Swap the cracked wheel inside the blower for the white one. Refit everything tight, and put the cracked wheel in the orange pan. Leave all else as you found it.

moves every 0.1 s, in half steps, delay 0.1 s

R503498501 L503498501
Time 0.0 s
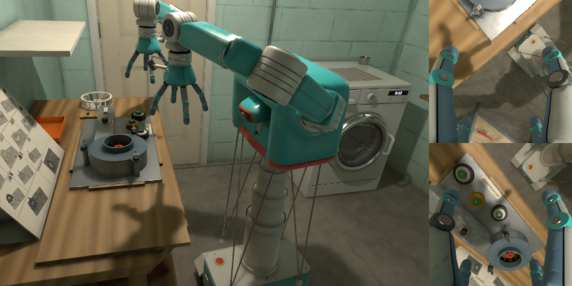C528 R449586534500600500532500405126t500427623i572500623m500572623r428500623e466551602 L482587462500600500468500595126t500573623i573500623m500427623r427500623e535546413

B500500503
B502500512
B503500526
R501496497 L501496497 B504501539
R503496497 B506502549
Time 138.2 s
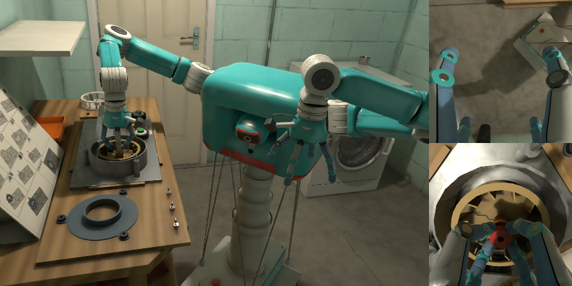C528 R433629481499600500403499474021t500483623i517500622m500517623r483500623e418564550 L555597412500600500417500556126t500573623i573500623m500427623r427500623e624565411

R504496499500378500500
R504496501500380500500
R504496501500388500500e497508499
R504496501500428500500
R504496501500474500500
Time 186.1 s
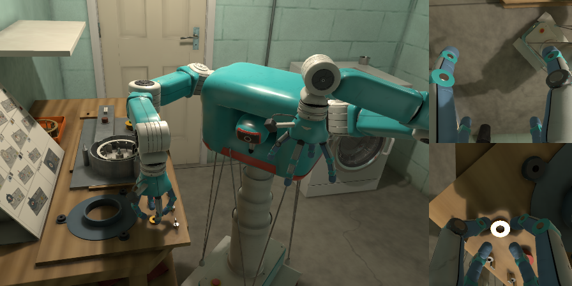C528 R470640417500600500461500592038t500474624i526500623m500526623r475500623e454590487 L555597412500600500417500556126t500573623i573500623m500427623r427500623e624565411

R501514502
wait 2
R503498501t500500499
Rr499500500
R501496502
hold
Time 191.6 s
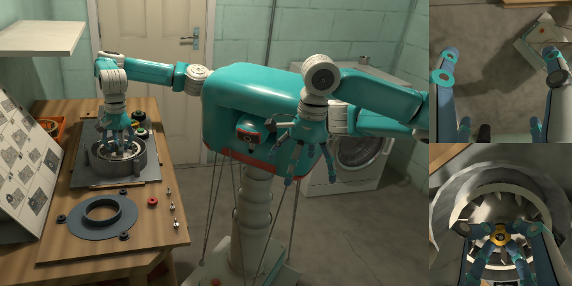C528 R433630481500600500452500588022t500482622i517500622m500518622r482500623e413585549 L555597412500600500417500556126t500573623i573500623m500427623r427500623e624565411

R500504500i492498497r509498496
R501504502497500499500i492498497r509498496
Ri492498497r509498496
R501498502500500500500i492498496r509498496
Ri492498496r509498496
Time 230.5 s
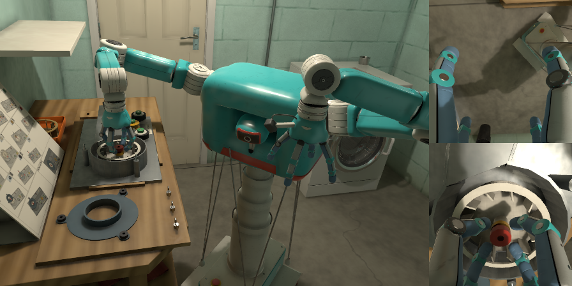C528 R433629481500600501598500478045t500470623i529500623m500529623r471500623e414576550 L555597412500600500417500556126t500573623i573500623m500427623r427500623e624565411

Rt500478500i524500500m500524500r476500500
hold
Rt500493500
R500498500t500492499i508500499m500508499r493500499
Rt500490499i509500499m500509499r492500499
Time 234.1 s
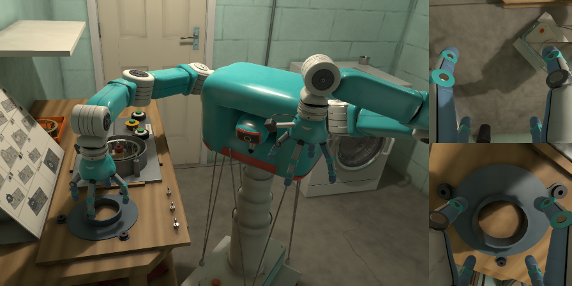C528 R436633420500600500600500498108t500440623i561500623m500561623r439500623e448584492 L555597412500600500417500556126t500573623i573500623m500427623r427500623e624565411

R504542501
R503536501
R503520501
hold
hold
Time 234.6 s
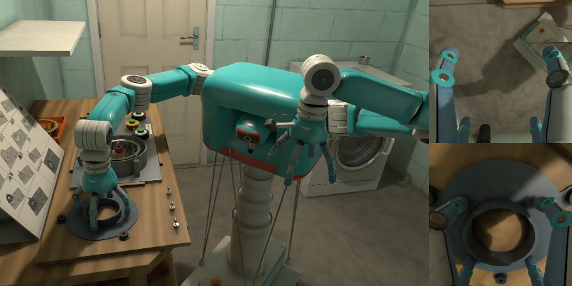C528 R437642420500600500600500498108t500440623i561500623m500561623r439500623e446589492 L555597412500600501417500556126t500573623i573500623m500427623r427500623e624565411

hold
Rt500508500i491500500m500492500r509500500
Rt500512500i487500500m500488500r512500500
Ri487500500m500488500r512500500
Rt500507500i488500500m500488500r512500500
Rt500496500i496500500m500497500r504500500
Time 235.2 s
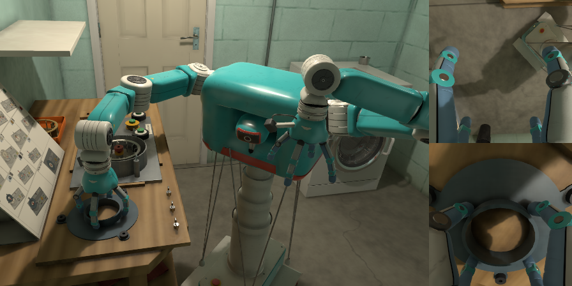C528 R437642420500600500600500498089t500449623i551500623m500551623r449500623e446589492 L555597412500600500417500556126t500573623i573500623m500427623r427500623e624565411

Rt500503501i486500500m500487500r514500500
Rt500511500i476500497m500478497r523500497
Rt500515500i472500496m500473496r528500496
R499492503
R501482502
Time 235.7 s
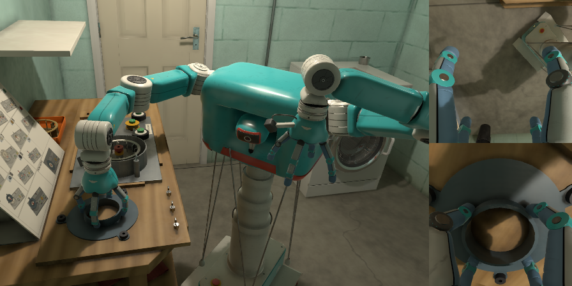C528 R437642420500600500600500498085t500450624i549500623m500548623r451500623e446589492 L555597412500600500417500556126t500573623i573500623m500427623r427500623e624565411

R501472502t500513499
R501464504
R501450510501500502500
R500434519
R499424536
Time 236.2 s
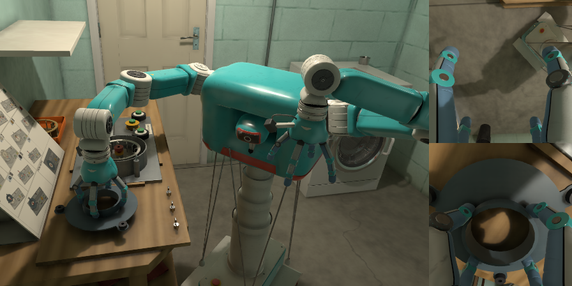C528 R437633422499600500600501498085t500450624i549500623m500548623r451500623e446585493 L555598412500600501417500556126t500573623i573500623m500427623r427500623e624565411

R498422553
R496426566
R496430575
R496446581
R495468590
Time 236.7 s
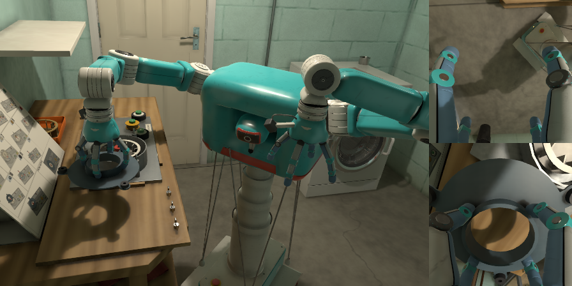C528 R436616435499600500600501498085t500450624i549500623m500548623r451500623e434574506 L555597412500600501417500556126t500573623i573500623m500427623r427500623e624565411

R493484599501500497500
R494492600
R495494598
R495496598
R493498597
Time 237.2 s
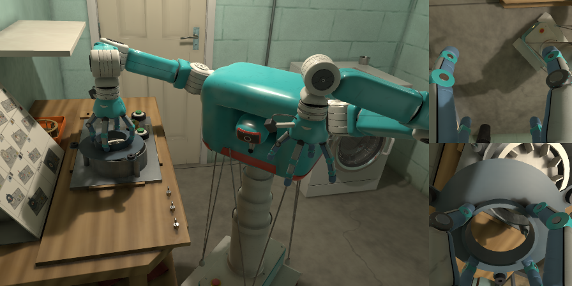C528 R434612464499600500600501498085t500450624i549500623m500548623r451500623e420570530 L555597412500600501417500556126t500573623i573500623m500427623r427500623e624565411

R493502592
R496514568
R498530534
R501530510
R501514502
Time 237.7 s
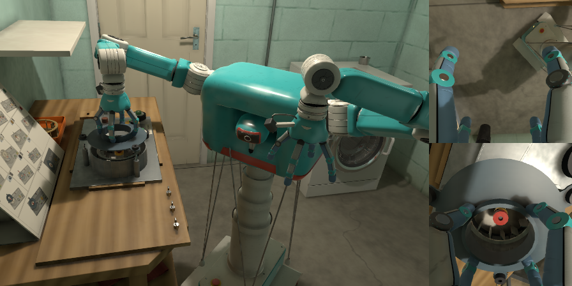C528 R433617481500600500600500498085t500450624i549500623m500548623r451500623e416572549 L555597412500600501417500556126t500573623i573500623m500427623r427500623e624565411

R501500502
hold
hold
hold
R503502501498500501500
R504506501495500504500
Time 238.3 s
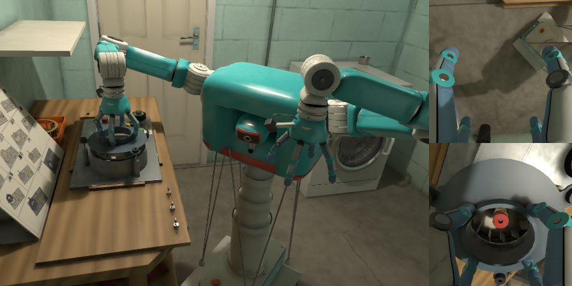C528 R433618481500600501600500498085t500450624i549500623m500548623r451500623e415572550 L555597412500600500417500556126t500573623i573500623m500427623r427500623e624565411

R503502501e502494506
hold
hold
hold
R501502502i472501495r527501495
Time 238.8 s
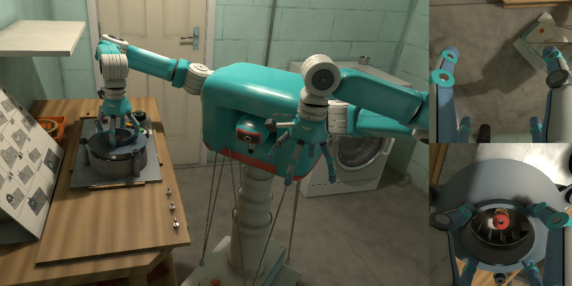C528 R433619481498600499600502498085t500450624i549500623m500548623r451500623e415572550 L555597412500600500417500556126t500573623i573500623m500427623r427500623e624565411

R503506503
R501508504i472501495r527501495
R501508502i473501495r527501495
Ri473501495r527501495
Ri472501495r527501495
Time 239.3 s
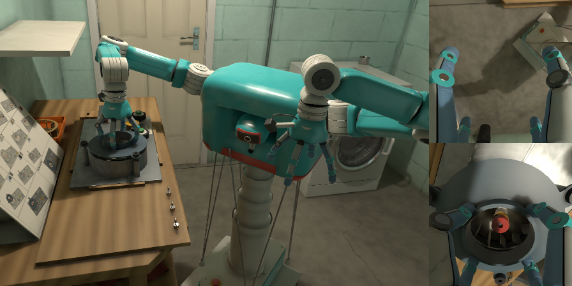C528 R433622481498600499600502498085t500450624i549500623m500548623r451500623e415573551 L555597412500600500417500556126t500573623i573500623m500427623r427500623e624565411

Ri473501496r527501496
Ri473501496r527501496
R501498502i473501495r527501495
R501502502i473501495r527501495
R501508502i473501495r527501495
R503510501i473501496r527501496
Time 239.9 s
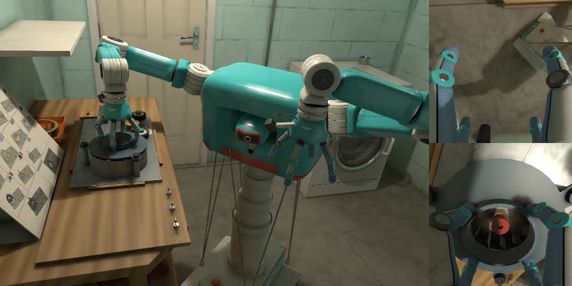C528 R433623481498600499600502498085t500450624i549500623m500548623r451500623e415573551 L555597412500600500417500556126t500573623i573500623m500427623r427500623e624565411

R503510501i473501496r527501496
Ri473502495r527502495
R501500502i473502495r527502495
R501500502500500500500i473502495r527502495
Ri473502496r527502495
Rt500510500i479501498m500481498r521501498
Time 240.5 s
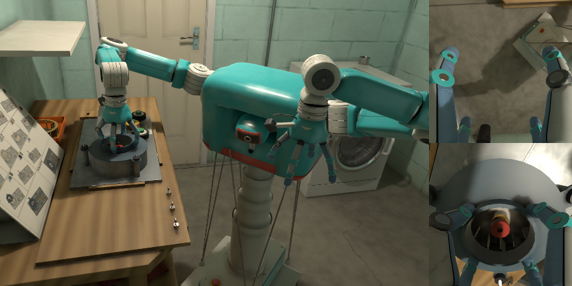C528 R433625481499600499600501498085t500450624i549500623m500548623r451500623e415574550 L555597412500600500417500556126t500573623i573500623m500427623r427500623e624565411

Rt500503500i493500500m500493500r507500500
Rt500499500i501500500m500501500r499500500
Rt500498500i502500500m500502500r498500500
Rt500497500i503500500m500503500r497500500
Rt500496500i504500500m500504500r496500500
Rt500494500i507500500m500507500r494500500
Rt500496500i505500500
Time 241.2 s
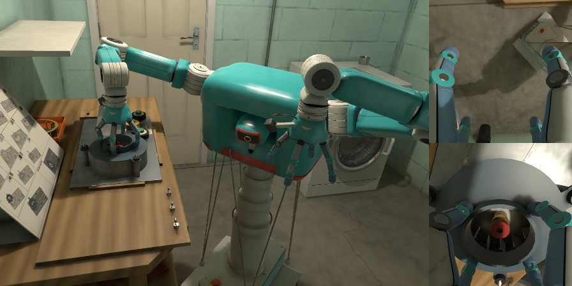C528 R433625481498600499600502498093t500445624i553500623m500552623r447500623e415574551 L555597412500600500417500556126t500573623i573500623m500427623r427500623e624565411

hold
Rt500500499
hold
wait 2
R501496502
R501492502
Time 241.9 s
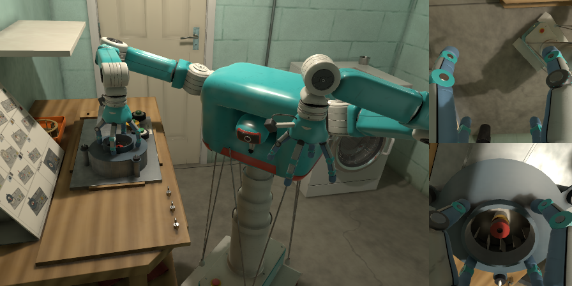C528 R433625481498600499600502498101t500443623i557500623m500557623r443500623e415574551 L555597412500600500417500556126t500573623i573500623m500427623r427500623e624565411

R501482502
R503472501
R502464499
R500462500
R501474502
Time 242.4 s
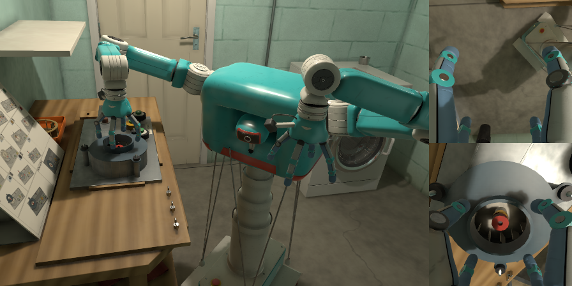C528 R433619481498600499600502498101t500443623i557500623m500557623r443500623e415572551 L555597412500600500417500556126t500573623i573500623m500427623r427500623e624565411

hold
hold
hold
hold
R519490486500452500500t500505500i496500500m500496500r503500500
R537484471503404501500t500513500i488500500m500489500r511500500
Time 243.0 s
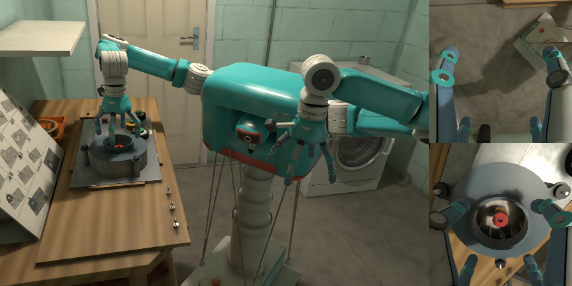C528 R433617481498600499600502498101t500443623i557500623m500557623r443500623e416571551 L555597412500600500417500556126t500573623i573500623m500427623r427500623e624565411

R545486465503388501500i488500500m500489500r511500500
R547494464503386501500i488500500m500489500r511500500e509502449
R547498464501386502500t500504500i488500500m500488500r512500500
R547496464500386500500t500503500i488500500m500488500r512500500
R547498464502386499500t500504500i488500500m500488500r512500500
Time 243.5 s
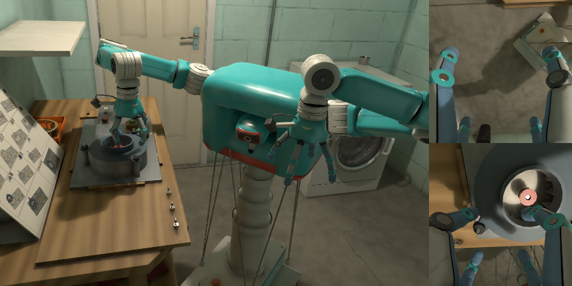C528 R446615471499600499548501588073t500456623i541500623m500542623r457500623e418572537 L555597412500600500417500556126t500573623i573500623m500427623r427500623e624565411

R547498464501386502500t500509500i488500500m500488500r512500500
R547498464500386500500t500512500i488500500m500487500r513500500
R547498464500386500500t500512500i489500500m500488500r513500500
R547500464500386500500t500512500i495500500m500494500r506500500
R547506464501386502500t500509500i497500499m500497499r503500499e526510450
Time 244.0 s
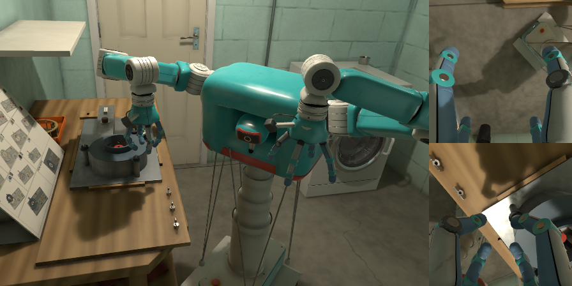C528 R458615460500600500446500584043t500469623i525500623m500525624r475500624e422576522 L555597412500600500417500556126t500573623i573500623m500427623r427500623e624565411

R546514467500386500500t500504499i492500497m500491497r508500497
R542522468500386500500t500502500i498500500m500498500r502500500
R535532472500386500500t500503499i496500499m500495499r505500499
R532540475500386500500t500510497i489500496m500489495r511500495
R529544480500386500500t500501500i500500501m500499500r501500500
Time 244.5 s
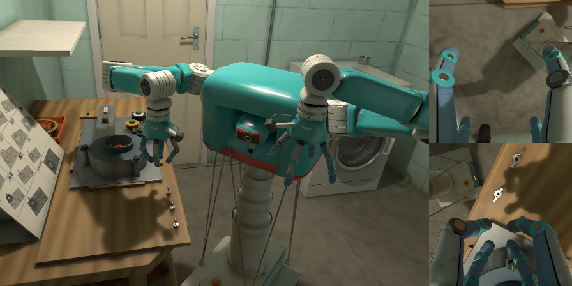C528 R469622451500600500400500493030t500477622i520500622m500520622r480500622e429582509 L555598412500600500417500556126t500573623i573500623m500427623r427500623e624565411

R526546483500386500500t500505498i492500497m500492497r508500497
R522548485498388501500t500497502i507500503m500507503r493500503
R519544486498398501500
R512524492500438500500
R506506498
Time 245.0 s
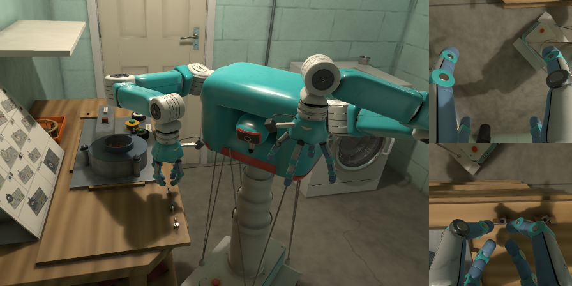C528 R475635446500600500451500413027t500479623i520500623m500519622r481500622e433591503 L555597412500600500417500556126t500573623i573500623m500427623r427500623e624565411

hold
hold
R501516502500520500500
R503534501499538498500
R503540501499530498500
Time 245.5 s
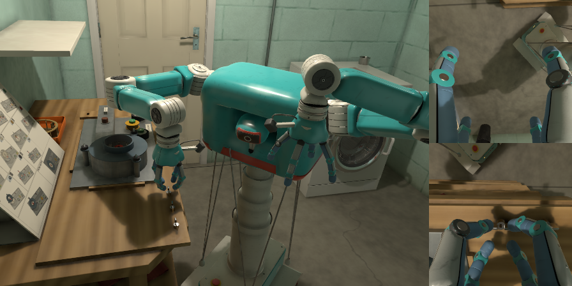C528 R475638446500600500445500416029t500478623i522500623m500521623r479500623e433592503 L555597412500600500417500556126t500573623i573500623m500427623r427500623e624565411

R503532501
R503518501
hold
R501500502
hold
hold
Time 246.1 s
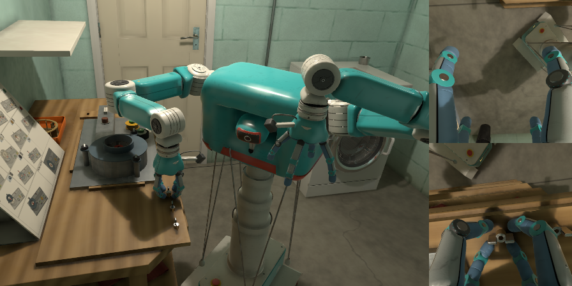C528 R476644446501600500438500422029t500478623i522500623m500521623r479500623e433596503 L555597412500600500417500556126t500573623i573500623m500427623r427500623e624565411

R501498502r499500501
R501496502
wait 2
Rt500502500i497500500m500498500r502500500
Rt500505500i495500500m500496500r505500500
Ri495500500
Rt500505500i495500500m500496500r505500500
Rt500505500i495500500m500496500r505500500
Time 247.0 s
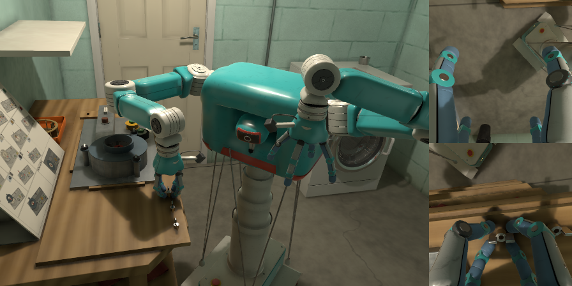C528 R475643446501600500438501422023t500482623i518500623m500518623r482500623e432596503 L555597412500600500417500556126t500573623i573500623m500427623r427500623e624565411

Rt500505500i495500500m500496500r505500500
Rt500505500i494500500m500495500r505500500
Rt500505500i494500500m500495500r506500500
Rt500505500i494500500m500495500r506500500
Rt500502499i496500498m500497499r504500498
